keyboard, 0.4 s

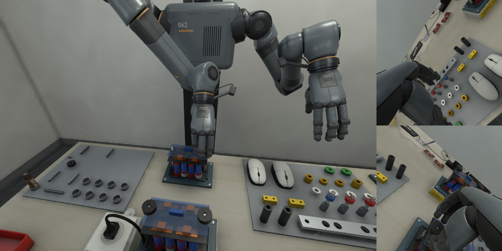R 49 332 408, 0 100 0, -14 0 -99, 32, tips 17 22 123, 26 71 124, 6 71 124, -13 41 64. L 355 245 410, 28 96 10, 21 -16 96, 96, tips 17 13 122, 29 -106 123, 6 -107 125, -18 -107 121. Base. Camera 1190, -1 52 85, 100 2 0

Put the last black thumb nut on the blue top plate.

R> r7 x1
